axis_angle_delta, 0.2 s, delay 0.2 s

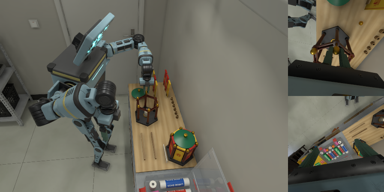R 379 -453 592, 0 0 -100, 0 100 0, 110. L 409 169 229, 6 -16 -98, 93 36 0, 20. Base. Camera 605 -877 1273, -14 68 -72, 97 24 4

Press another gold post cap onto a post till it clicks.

right position: 0.0 0.0 0.0
left position: 0.0 0.1 -0.3; rotation: -0.97 -0.23 0.11 0.1; gripper: 0.0
base: 0.0 0.0 0.0
